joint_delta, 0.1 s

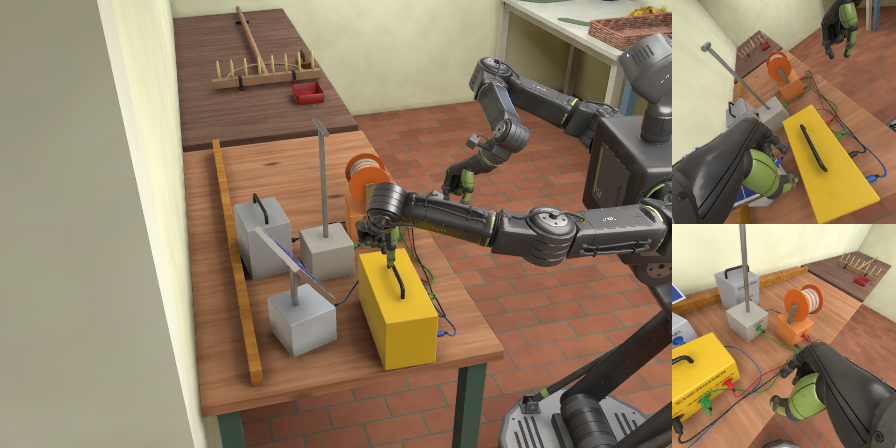R joints 111 31 -98 125 -106 99 -25, 435 -95 1058, 23 30 -92, 57 -81 -12, 17, tips 15 24 125, 15 69 125, 6 43 74, -10 41 66, -22 39 59. L joints 97 20 -83 34 121 -87 -60, 621 148 1081, -9 -3 -100, -21 98 -1, 17, tips 15 -24 124, 15 -69 126, 7 -43 74, -10 -41 66, -21 -39 59. Torso joints 426. Base. Camera 723 1314 1891, 0 -85 -53, -100 2 -3

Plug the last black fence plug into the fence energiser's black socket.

R548589519547525500363501t500500500i500500500m500501500r500500500l500500500 L500501500501500500501501t500500500i500501500m500500500r500500499l500500500 B500500500
